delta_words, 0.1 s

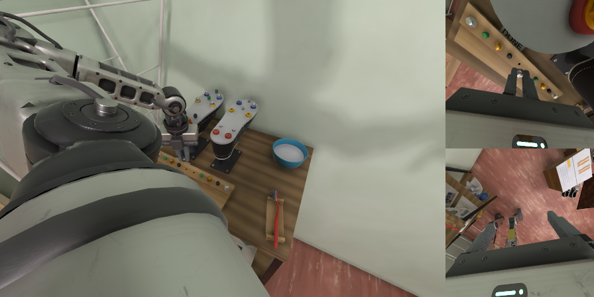R 431 268 -131, 0 100 0, 53 0 -85, 110. L -131 448 422, 0 100 0, 100 0 2, 12. Base. Head 58 44. Camera 530, 0 69 72, 100 0 0

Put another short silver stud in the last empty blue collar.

R right 0 L right 7 up 43 away 8 ccw 5 close 12 B500500500
